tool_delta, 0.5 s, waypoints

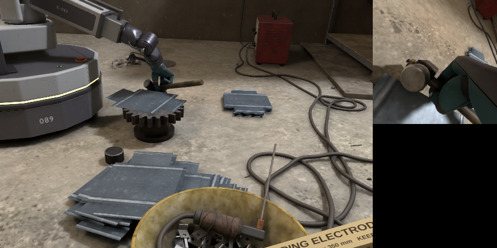R -104 449 1235, -1 98 -22, 49 20 85, 0, tips 18 48 116, 16 60 122, 3 47 116, -8 29 62, -18 30 56. Camera 558, 1 43 90, 100 -2 0

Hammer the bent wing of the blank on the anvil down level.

R476487491500502507500t499522487i504476491m502495497r499500500l501500501
